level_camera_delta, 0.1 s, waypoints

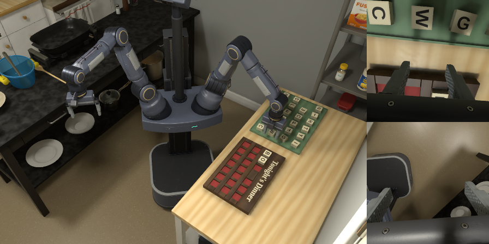R -465 1039 1062, 0 100 0, -99 0 -12, 110. L 429 1258 1118, 0 100 -1, 81 -1 -59, 54. Base. Camera 1338, -1 72 69, 100 2 0

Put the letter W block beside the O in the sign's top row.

R500500500500500500500 L524512557500505500500 B500500500
